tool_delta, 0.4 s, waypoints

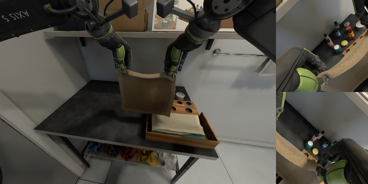R 118 143 325, -6 100 0, -7 -1 100, 1, tips 16 45 122, 20 61 126, 4 61 125, -12 55 121, -27 57 109. L -50 144 344, 7 100 -2, -37 1 -93, 0, tips 18 -45 122, 22 -60 126, 4 -59 125, -13 -53 122, -28 -55 109. Base. Head 8 35. Camera 443, 0 58 81, 100 0 0

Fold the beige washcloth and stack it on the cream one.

R436460492501500500499t503521490i500483494m501491496r500500500l500501500 L575508502500500500500t501479489i498519493m500507496r500500500l500500500 E500501
